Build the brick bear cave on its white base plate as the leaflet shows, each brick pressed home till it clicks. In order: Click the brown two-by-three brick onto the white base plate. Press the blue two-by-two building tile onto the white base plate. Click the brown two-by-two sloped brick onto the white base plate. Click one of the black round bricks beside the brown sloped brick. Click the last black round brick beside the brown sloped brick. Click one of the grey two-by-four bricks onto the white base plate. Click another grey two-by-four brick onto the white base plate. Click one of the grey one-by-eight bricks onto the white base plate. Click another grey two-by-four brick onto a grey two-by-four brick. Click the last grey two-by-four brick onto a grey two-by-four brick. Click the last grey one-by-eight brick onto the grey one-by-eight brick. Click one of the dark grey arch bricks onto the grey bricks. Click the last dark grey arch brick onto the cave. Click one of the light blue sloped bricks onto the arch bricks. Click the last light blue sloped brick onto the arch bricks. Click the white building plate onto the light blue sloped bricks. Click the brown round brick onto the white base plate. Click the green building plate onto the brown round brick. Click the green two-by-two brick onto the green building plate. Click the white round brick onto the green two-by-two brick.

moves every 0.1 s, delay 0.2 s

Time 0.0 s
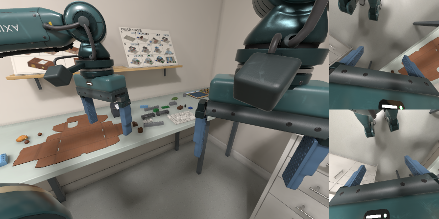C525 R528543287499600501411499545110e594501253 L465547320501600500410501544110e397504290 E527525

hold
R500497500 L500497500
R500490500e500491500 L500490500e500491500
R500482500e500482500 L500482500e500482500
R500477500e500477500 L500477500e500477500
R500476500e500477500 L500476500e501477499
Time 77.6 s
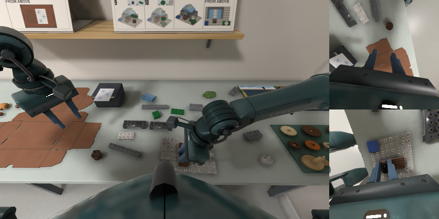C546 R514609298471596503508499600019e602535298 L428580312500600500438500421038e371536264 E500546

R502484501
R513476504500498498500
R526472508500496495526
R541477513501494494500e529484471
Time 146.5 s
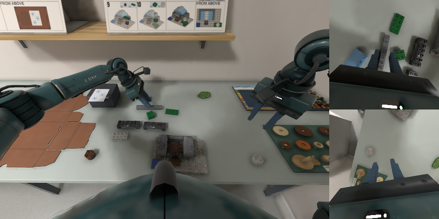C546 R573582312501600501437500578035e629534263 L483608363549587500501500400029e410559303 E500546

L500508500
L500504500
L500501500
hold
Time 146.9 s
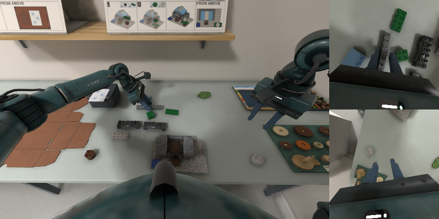C546 R573582312501600501437500578035e630534263 L483613363550587500500500400029e411561303 E500546

hold
L500500500500500500471
hold
hold
hold
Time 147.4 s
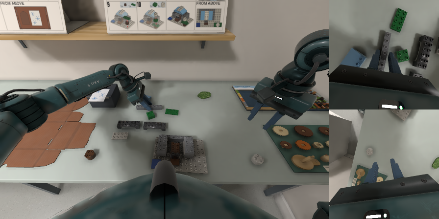C546 R573582312501600501437500578035e630534263 L483613363550587500500500400020e411562302 E500546

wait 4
L500493500
L501484499
L506473491500501500500
L514467480
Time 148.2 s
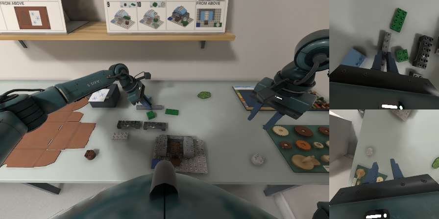C546 R573582312501600501437500578035e630534263 L483612363550587500500500400014e410561302 E500546

L523471466500502500500
L529479456
L533486451499502500500
L534490449499503499500
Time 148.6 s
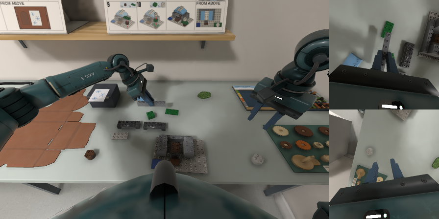C546 R573582312501600501437500578035e630534263 L488600355549587500498500400014e407556302 E500546

L534494449
L532496451500502499500e509497505
L527500458500502500500e511497506
L521504467499502500500e510500505
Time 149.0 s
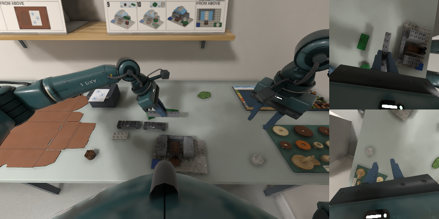C546 R573582312501600501437500578035e630534263 L502596333549587498496500400014e407555302 E500546

L514506479
L508507489500501499500
L503505496
L500502499
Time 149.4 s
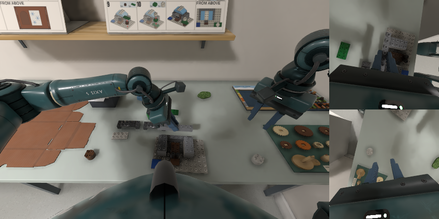C546 R573581312501600501437500578035e630534263 L512597319549587497493500400014e411555304 E500546

hold
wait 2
L500502500500500501500
L500505501
L500508501
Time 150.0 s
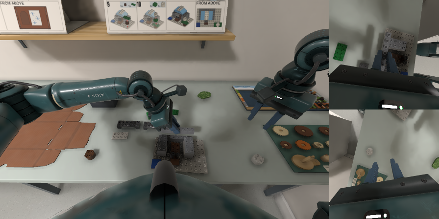C546 R573581312501600501437500578035e630534263 L512598318550587496493500400014e411556304 E500546

L500511501500501500500
L500512500
L500511499
L499509499
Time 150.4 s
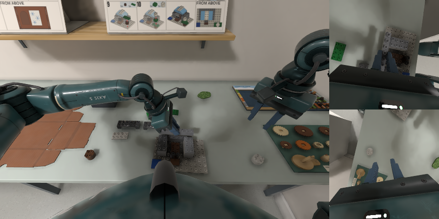C546 R573581312501600501437500578035e630534263 L512602318549587496492500400014e412557304 E500546

L499508499
L500506499
L500504500
hold
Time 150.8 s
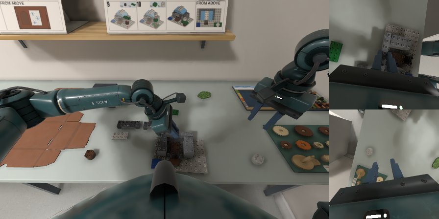C546 R573581312501600501437500578035e630534263 L512606318549587496492500400014e412559304 E500546

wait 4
L500503500
L500505500
L500509500
L500512500
L500514500
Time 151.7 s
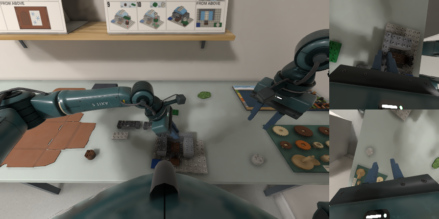C546 R573581313501600501437500578035e630534264 L512607318549587496492500400014e412560304 E500546

L500514500
L500514500
hold
hold
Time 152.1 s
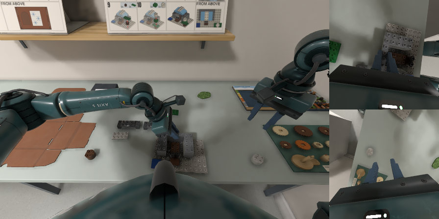C546 R573581313501600501437500578035e630534264 L512607318550587497492501400014e412561304 E500546

L500509500
L500506500500500502510
L500505500500500502508
hold
L500499500500500500500
L500498500
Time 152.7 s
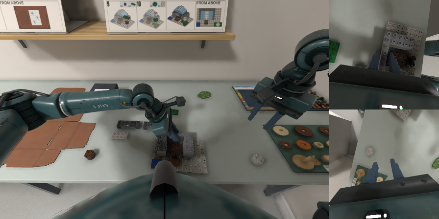C546 R573581312501600501437500578035e629534263 L512609318549587497492500400024e412561303 E500546

L500491500
L498483501500500501500
L489479508500499508500
L478481516501499517523
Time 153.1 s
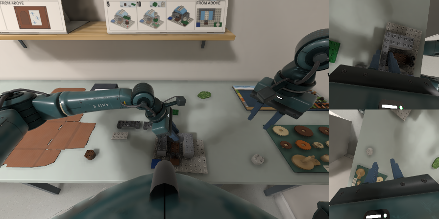C546 R573581312501600501437500578035e630534263 L512607318549587496492500400022e412560303 E500546

L466491526501500523500
L457503532501500526500
L460511530502499525500
L470514522502500521500
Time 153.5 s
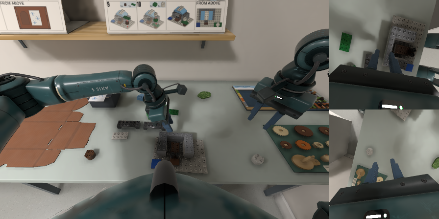C546 R573581313501600501437500578035e629534263 L503600324529596498493500400032e414550306 E500546

L482515513501500513500
L491512506501500506500
L497507501
L500503500
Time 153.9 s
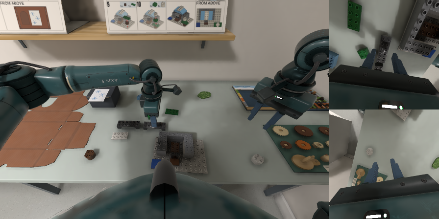C546 R573581312501600501437500578035e629534263 L490605334501600499494499400045e419546309 E500546

hold
hold
hold
L500505499
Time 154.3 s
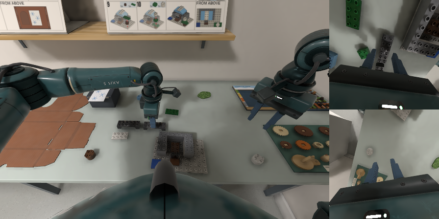C546 R573581312501600501437500578035e630534263 L489607334499600500494500400045e420547309 E500546

L500510499
L500515499499500499500
L501516500
L500513500
L500508500
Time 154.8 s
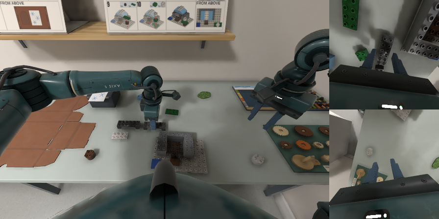C546 R573581312501600501437500578035e630534263 L490611334499600500494500400045e420549308 E500546

L500504500
hold
hold
hold
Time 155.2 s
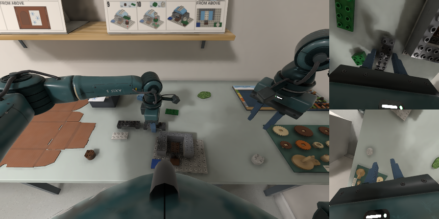C546 R573581312501600501437500578035e630534263 L490615334500600499494499400045e420551308 E500546

L500500499500500500460
L500500500500500500460
L500500500500500500460
hold
hold
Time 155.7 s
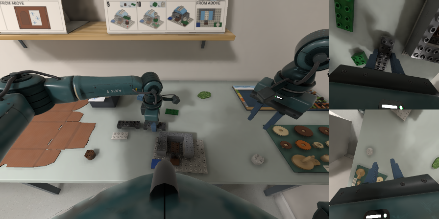C546 R573581312501600501437500578035e630534263 L490615334500600499494499400031e420551308 E500546

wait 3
L500494500
L500486500
L502474498
L507466494
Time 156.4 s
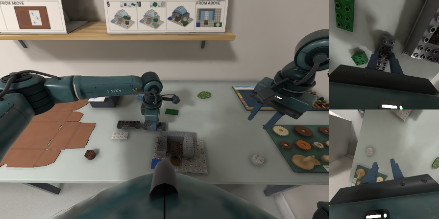C546 R573581312501600501437500578035e630534263 L490614334500600499494499400030e420551308 E500546

L517467483
L526475472
L531484467501501500500e521489506
L531492466e524492505
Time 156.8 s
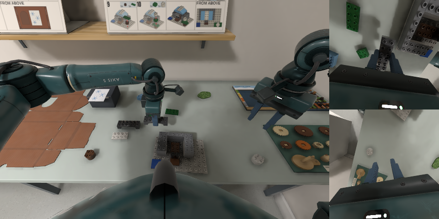C546 R573581312501600501437500578035e630534263 L493602330500600499494499400030e421545309 E500546

L528498470
L522503476
L514505485
L508506492500501499500
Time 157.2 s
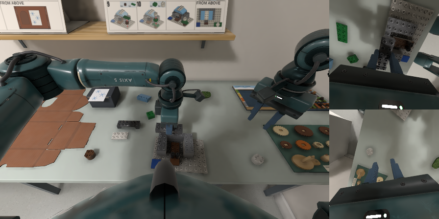C546 R573581312501600501437500578035e629534263 L506597317499600501493501400030e431541312 E500546

L503504497
hold
L500500500
hold
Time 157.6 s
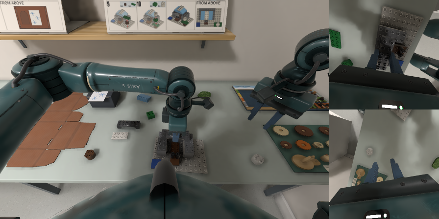C546 R573581312501600501437500578035e630533263 L510599312500600501492501400030e435543312 E500546

hold
L501502500
L502505499
L502507499
L501508499
L500506500
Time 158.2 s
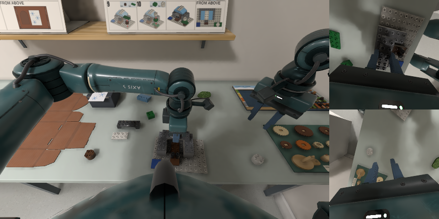C546 R573581312501600501437500578035e630533263 L510600312500600501492501400030e435543312 E500546

L500504500
L500502500500499501500
hold
hold
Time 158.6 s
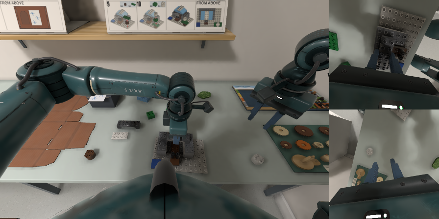C546 R573581312501600501437500578035e630534263 L511603312500600501492501400030e435544312 E500546

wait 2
L500502500
L500504500
L500507500
L500509500499500500500
L500509500
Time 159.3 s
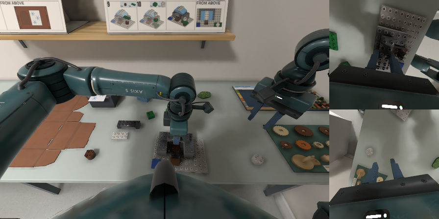C546 R573581313501600501437500578035e630534264 L511603312500600501492501400030e436545312 E500546

L500510500
hold
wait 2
L500507500
L500505500500500500510
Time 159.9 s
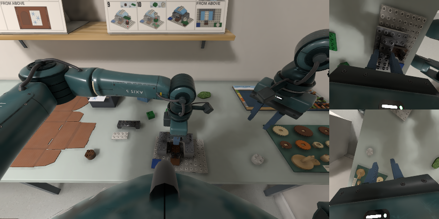C546 R573581313501600501437500578035e630534264 L511604312499600500492500400030e436545312 E500546

L500504500500500500508
hold
hold
L500500500
L500493500
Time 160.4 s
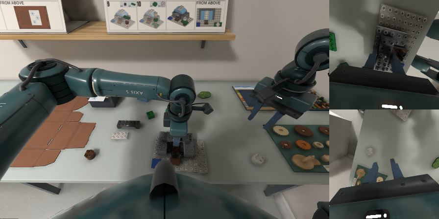C546 R573581313501600501437500578035e630534263 L511604312499600500493500400038e436545312 E500546

L499484501500502500500
L494476503500509500500
L488475506500517499540
L478482511500525499540
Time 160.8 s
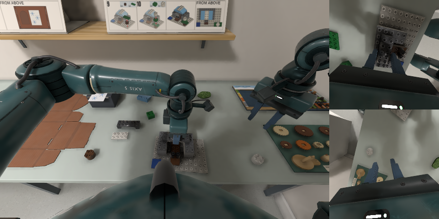C546 R573581313501600501437500578035e629533263 L510600312499600500490500401038e435544312 E500546

L470490515500530500540
L463496518500532500540
L459498520500533500540
L455501522500533501540
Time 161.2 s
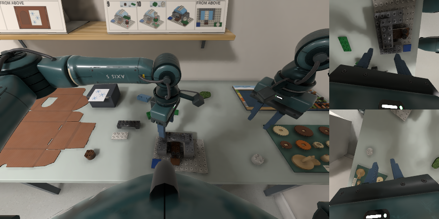C546 R573581312501600501437500578035e630533263 L500593317500600500454500411065e426540311 E500546

L453504522500533501500
L453508522500534500500
L456511521500534500500
L461514519500532500500
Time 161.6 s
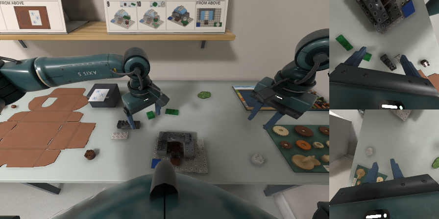C546 R573581312501600501437500578035e629534263 L481594326500600500418500443101e410541305 E500546

L466516516500531501500
L474519512501527501500
L482520509501521500500
L489518505500512500500
